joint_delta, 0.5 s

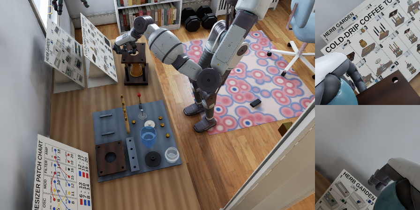R joints 93 45 -71 92 -121 78 -135, 817 -219 463, 0 0 -100, 100 0 0, 119, tips 21 -14 152, 30 130 154, 6 130 155. L joints 50 23 -57 112 24 -83 41, 613 -73 194, 2 0 -100, -92 39 -2, 18, tips 24 -31 134, 26 -84 135, 9 -55 79. Torso joints 557. Base. Camera 881 1011 1162, -24 -55 -80, -91 41 -1

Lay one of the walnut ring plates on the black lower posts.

Rt500500500i500500500m500500500 L494495496499495501504485t501485494i502516493m500500500 B500500500
